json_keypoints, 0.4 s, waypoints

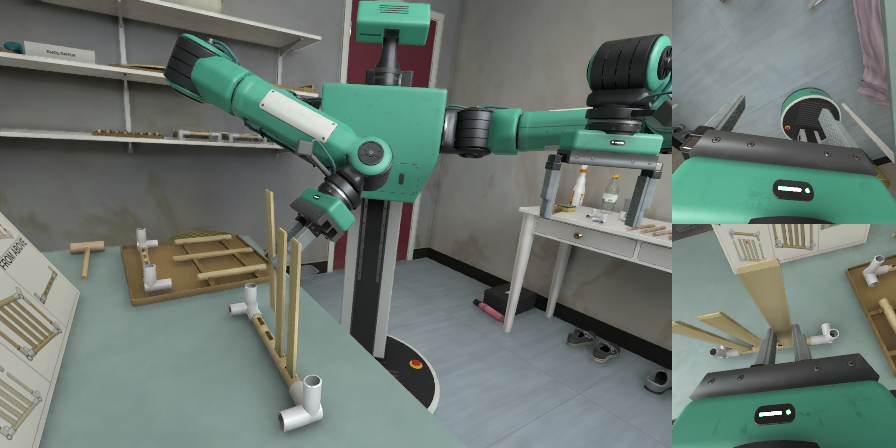R 624 -101 140, 45 -57 -68, -78 -62 0, 23. L 523 357 235, 0 0 -100, 0 -100 0, 110. Base. Camera 1106 67 327, -96 -16 -25, -18 98 7
{"right": {"points": [570.1, -32.4, 221.9, 641.3, -87.8, 139.9, 607.5, -114.5, 139.9]}, "left": {"points": [523.2, 357.0, 355.4, 523.0, 291.7, 235.5, 522.9, 421.7, 235.2]}, "base": [0.0, 0.0, 0.000]}

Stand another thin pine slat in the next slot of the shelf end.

{"right": {"points": [583.8, -22.2, 203.9, 654.0, -84.9, 127.8, 628.8, -104.7, 127.6]}, "left": {"points": [523.1, 356.3, 355.4, 523.0, 291.2, 235.5, 523.0, 421.2, 235.4]}, "base": [0.1, -0.2, 0.000]}
